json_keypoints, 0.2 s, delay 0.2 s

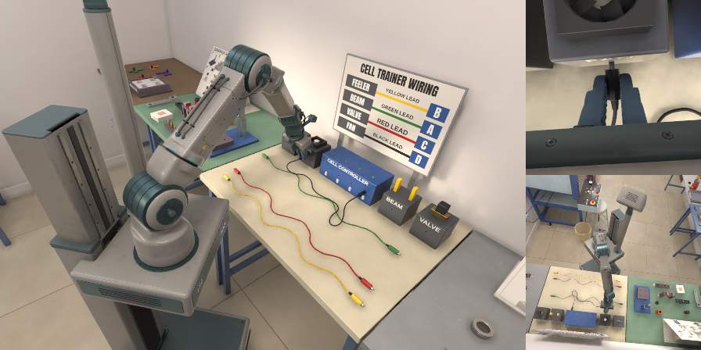R 377 576 903, 28 31 -91, 74 -67 0, 13. Base. Camera 383 -471 1555, -13 80 -59, 98 18 4
{"arm": {"points": [343.5, 539.0, 1011.8, 365.1, 587.3, 902.8, 389.3, 565.5, 902.8]}, "base": [0.0, 0.0, 0.000]}

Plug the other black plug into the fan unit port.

{"arm": {"points": [352.3, 548.6, 1011.6, 378.7, 593.1, 902.8, 393.8, 579.6, 902.8]}}
